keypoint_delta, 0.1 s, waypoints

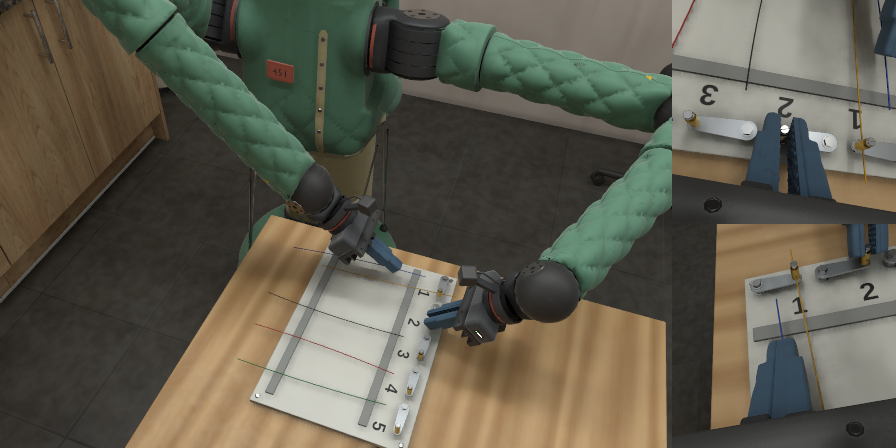R 110 836 720, 73 64 -25, -32 0 -95, 0. L 171 841 606, -65 70 28, 39 0 92, 8. Base. Camera 1679, 1 71 70, 100 -1 0

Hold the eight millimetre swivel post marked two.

R484494443500501504497501495 L494501489510500511511500527 B500500500
